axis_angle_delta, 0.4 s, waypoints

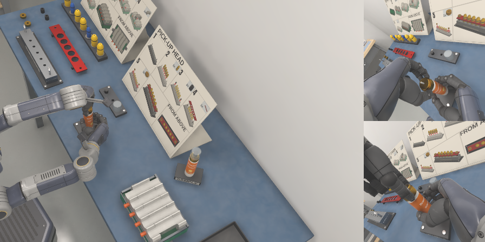R 479 -88 938, 6 95 -29, 100 -6 0, 28, tips 15 25 124, 21 68 125, 4 69 125, -13 67 122, -28 65 109. L 478 -84 996, -1 -1 -100, -66 -75 1, 25, tips 15 -26 124, 24 -67 125, 6 -65 125, -10 -40 63, -21 -39 57. Base. Camera 57 -897 2268, 44 38 -82, 78 -60 14

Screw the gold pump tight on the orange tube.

right position: 0.0 0.0 0.0; rotation: 0.21 0.96 0.21 0.2; gripper: 1.3; thumb: 0.0 2.0 -0.6; index: 0.0 -1.1 -0.3; middle: 0.1 -0.7 -0.2; ring: 0.0 -0.4 -0.1; little: 0.0 0.0 0.0
left position: 0.1 0.0 -0.2; rotation: 0.00 -0.01 -1.00 50.0; gripper: 0.9; thumb: 0.3 -3.6 -1.5; index: -0.3 1.7 -0.5; middle: -0.1 1.7 -0.7; ring: 0.0 0.0 -0.4; little: 0.0 0.0 -0.3
base: 0.0 0.0 0.0
